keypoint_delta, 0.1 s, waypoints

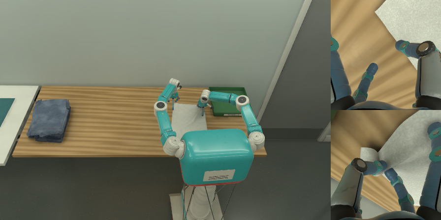R 371 1600 1633, 0 94 35, -100 3 -9, 0, tips 0 -7 120, 76 0 121, 0 7 119, -76 0 122. L 123 1552 1644, -1 99 13, 100 0 3, 42, tips 0 28 123, 95 0 110, 0 -28 123, -96 0 108. Base. Camera 1643, 3 71 70, 100 -4 0

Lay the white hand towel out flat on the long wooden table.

R502501503495502496504502497t500496501i513500492m500503501r485500491 L500500500496500499505500500t500500500i501500499m500500500r500500501
